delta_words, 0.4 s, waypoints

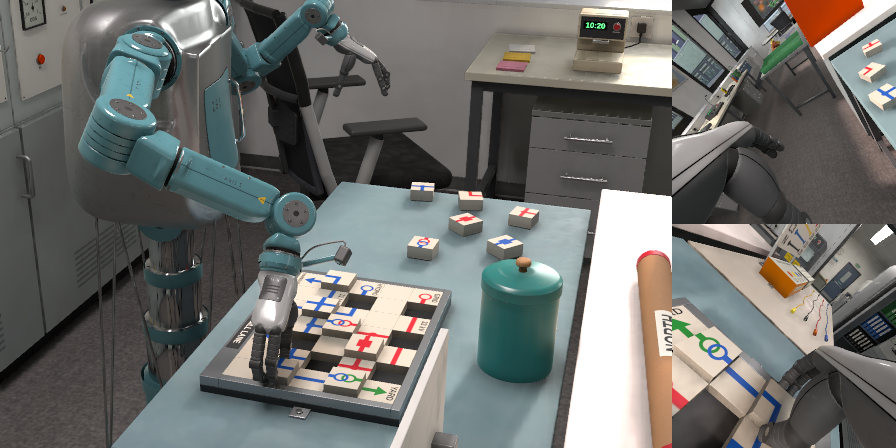R -81 746 1226, 0 100 -1, -30 -1 -95, 44, tips 15 15 124, 20 73 125, 4 74 125. L 65 608 2262, 0 100 0, -99 0 -14, 96, tips 15 12 123, 21 -106 124, 4 -106 125. Base. Camera 789, 0 39 92, 100 -1 0

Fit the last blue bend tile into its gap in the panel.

R left 1 up 7 tipaway 0 open 3t500499500i500501500m500501500 L up 1 near 1 tipaway 0 B500500500
